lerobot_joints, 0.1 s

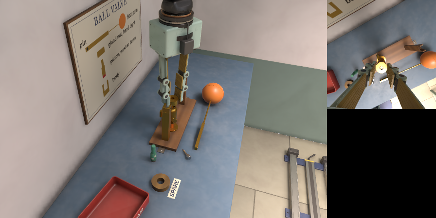R joints 33 49 83 0 48 3, 782 -486 148, -1 0 -100, -59 -81 0, 37. Torso joints 163. Camera 596 175 645, 24 -74 -63, -95 -32 2
{"j1.pos": 32.8, "j2.pos": 48.6, "j3.pos": 83.3, "j4.pos": -0.2, "j5.pos": 48.4, "j6.pos": 3.2, "grip.pos": 21, "t1.pos": 163.5}

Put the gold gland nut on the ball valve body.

{"j1.pos": 32.9, "j2.pos": 49.1, "j3.pos": 83.7, "j4.pos": -0.2, "j5.pos": 47.5, "j6.pos": 3.2, "grip.pos": 16, "t1.pos": 163.4}
